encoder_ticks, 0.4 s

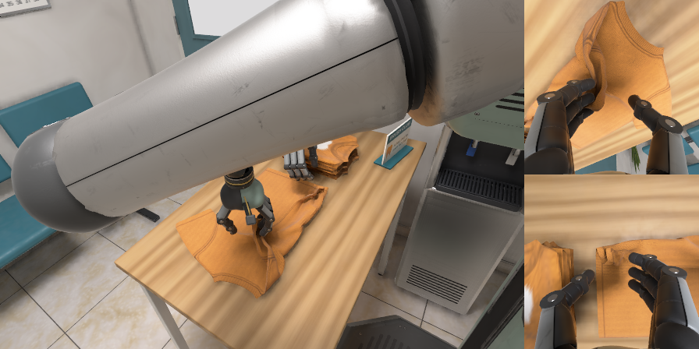R joints 82 18 -120 81 -67 16 59, 436 -129 90, -37 -2 -93, -7 100 1, 50, tips 0 -35 145, 23 33 147, 0 33 147, -23 33 147. L joints 65 36 -93 104 -72 -26 21, 443 140 93, 5 -5 -100, 68 74 0, 50, tips 0 34 145, 23 -32 147, 0 -33 146, -23 -33 147. Torso joints 865. Base. Camera 84 481 618, 52 -60 -61, -79 -60 -8
2986,2247,679,2970,1283,2235,2721,50,0,-35,145,23,33,147,0,33,147,-23,33,147,2784,2461,986,3232,1225,1754,2288,50,0,34,145,23,-32,147,0,-33,146,-23,-33,147,865,0,0,2048

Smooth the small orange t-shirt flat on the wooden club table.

3004,2278,692,3029,1293,2190,2753,50,0,-35,145,23,33,147,0,33,146,-23,33,147,2834,2448,949,3232,1221,1793,2270,50,0,35,146,23,-33,147,0,-34,146,-23,-33,146,866,0,0,2048
